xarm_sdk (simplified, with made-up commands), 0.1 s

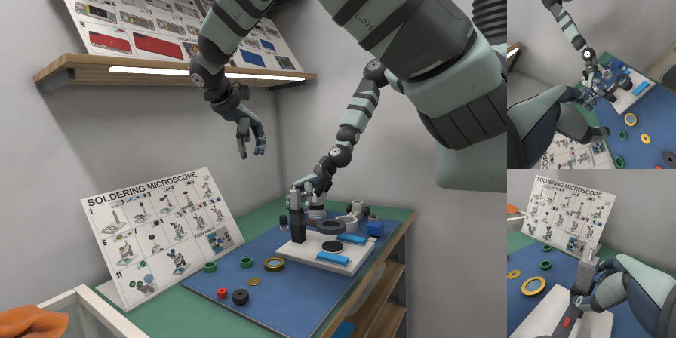R 507 -26 139, -2 58 -81, 100 2 -1, 27, tips 13 12 104, 13 67 106, 5 37 62, -9 34 55. L 471 194 344, 0 0 -100, -8 100 0, 42, tips 13 -12 104, 20 -67 105, 5 -67 105, -8 -34 55. Base. Camera 41 677 420, 65 -74 -18, -76 -65 -11
right.set_servo_cartesian([506.5, -26.3, 139.1, -179.3, -35.7, 90.5])
right.set_gripper_position(286)
right.move_thumb(12.9, 12.1, 104.4)
right.move_index(12.7, 67.0, 105.6)
right.move_middle(5.3, 36.7, 62.2)
right.move_ring(-8.7, 33.9, 55.3)
left.set_servo_cartesian([471.3, 193.7, 344.1, 179.9, -0.1, -175.3])
left.set_gripper_position(447)
left.move_thumb(12.7, -11.9, 104.1)
left.move_index(20.2, -67.2, 105.4)
left.move_middle(5.4, -66.6, 105.4)
left.move_ring(-8.4, -34.0, 55.1)
base.move(0.0, 0.0, 0.0)

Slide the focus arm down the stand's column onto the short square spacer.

right.set_servo_cartesian([506.6, -33.0, 149.5, -179.3, -35.8, 90.5])
right.set_gripper_position(293)
right.move_thumb(13.0, 11.6, 104.4)
right.move_index(12.7, 67.1, 105.6)
right.move_middle(5.3, 36.7, 62.3)
right.move_ring(-8.8, 33.9, 55.4)
left.set_servo_cartesian([471.0, 193.6, 344.3, 179.9, -0.1, -175.3])
left.set_gripper_position(449)
left.move_thumb(12.5, -12.3, 104.1)
left.move_index(20.3, -67.0, 105.4)
left.move_middle(5.4, -67.0, 105.4)
left.move_ring(-8.4, -33.6, 54.3)
base.move(0.1, 0.0, 0.0)
